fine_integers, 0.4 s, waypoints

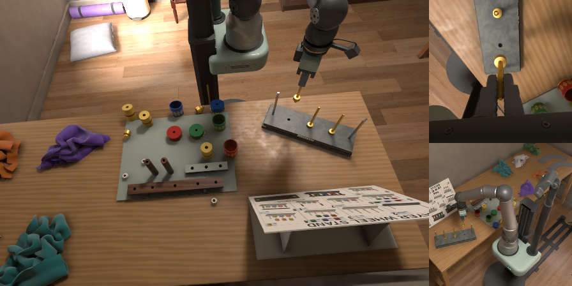R 176 -357 246, 0 0 -100, -46 -89 0, 7. Base. Camera -83 -857 833, -3 47 -88, 100 -6 -6
17573,-35688,24571,30493,-7442,10,707,0,0,0

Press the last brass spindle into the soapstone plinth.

17513,-35589,17156,30455,-7441,38,10,-20,-3,0
